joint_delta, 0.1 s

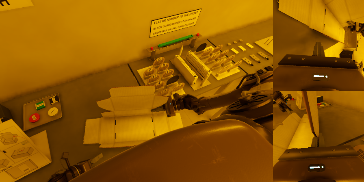R joints 24 64 -93 71 27 54 -128, 371 -279 72, 39 87 -31, 91 -41 -1, 2. L joints 40 56 -115 100 13 6 -82, 290 83 40, 25 -76 -60, -29 -65 71, 0. Torso joints 888. Base. Camera 115 -31 787, 49 -26 -83, -47 -88 0

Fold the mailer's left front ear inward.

R503503497505498495496498 L500501500500500501500500 B500499500
